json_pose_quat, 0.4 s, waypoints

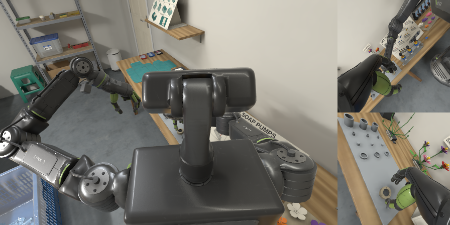R 609 18 72, 0 0 -100, 86 -51 0, 51, tips 15 14 124, 24 80 126, 6 80 125, -10 40 66, -22 39 60. L 379 221 405, 0 0 -100, -17 99 0, 41, tips 15 -19 124, 23 -75 126, 7 -75 126, -10 -41 66, -21 -39 59. Base. Camera -184 35 849, 76 4 -65, -3 -100 -9
{"right": {"position": [0.609, 0.018, 0.072], "rotation": [0.002, -0.869, -0.495, 0.002], "gripper": 0.051, "thumb": [0.015, 0.014, 0.124], "index": [0.024, 0.080, 0.126], "middle": [0.006, 0.080, 0.125], "ring": [-0.010, 0.040, 0.066], "little": [-0.022, 0.039, 0.060]}, "left": {"position": [0.379, 0.221, 0.405], "rotation": [0.002, 0.083, -0.997, 0.002], "gripper": 0.041, "thumb": [0.015, -0.019, 0.124], "index": [0.023, -0.075, 0.126], "middle": [0.007, -0.075, 0.126], "ring": [-0.010, -0.041, 0.066], "little": [-0.021, -0.039, 0.059]}, "base": [0.000, 0.000, 0.000]}

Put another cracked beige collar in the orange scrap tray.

{"right": {"position": [0.607, 0.014, 0.023], "rotation": [0.001, -0.869, -0.494, -0.001], "little": [-0.021, 0.039, 0.060]}, "left": {"index": [0.024, -0.075, 0.126]}, "base": [0.000, 0.000, 0.001]}
